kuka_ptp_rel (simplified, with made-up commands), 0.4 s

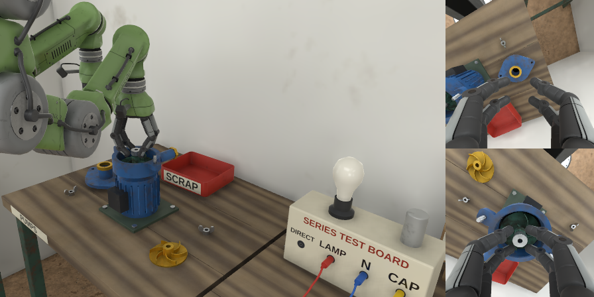R joints -29 -13 65 62 117 151 25, 444 -1 179, 0 0 -100, -52 85 0, 19, tips 18 -17 147, 18 18 147, -18 17 146, -18 -17 147. L joints 3 -20 81 53 63 -152 -58, 483 217 213, 0 0 -100, 48 88 0, 32, tips 19 24 147, 18 -24 147, -18 -24 147, -18 24 147. Torso joints 813. Base. Camera -141 -732 576, 73 57 -39, 63 -78 4

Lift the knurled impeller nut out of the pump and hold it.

R: PTP_REL {A1 -0.11, A2 0.20, A3 -0.10, A4 -0.02, A5 -0.71, A6 0.78, A7 49.49}
R: GRIP(12.5)
R: SET_thumb({thumb_x -0.4, thumb_y 3.7, thumb_z 0.5})
R: SET_index({index_x 0.0, index_y -3.7, index_z 0.6})
R: SET_middle({middle_x 0.0, middle_y -3.5, middle_z 0.1})
R: SET_ring({ring_x 0.0, ring_y 4.1, ring_z 0.0})
L: PTP_REL {A1 0.00, A2 -0.05, A3 0.21, A4 -0.10, A5 0.11, A6 -0.13, A7 0.11}
L: GRIP(32.6)
